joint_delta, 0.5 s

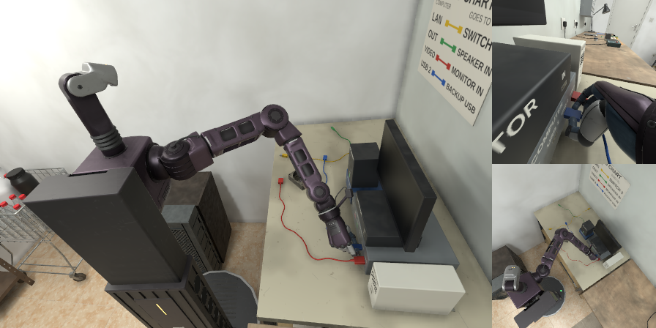R joints 97 57 125 97 16 -2 -56, -58 -648 912, -9 -58 -81, -99 16 -1, 5, tips 12 27 90, 15 51 93, 5 38 53, -8 36 47, -19 35 43. Torso joints 710. Base. Camera -499 -463 1632, 77 15 -62, 5 -98 -18

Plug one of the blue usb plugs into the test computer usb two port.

R501493500502501503502503t500496500i500503500m500500500r500500500l500500500 B500500500
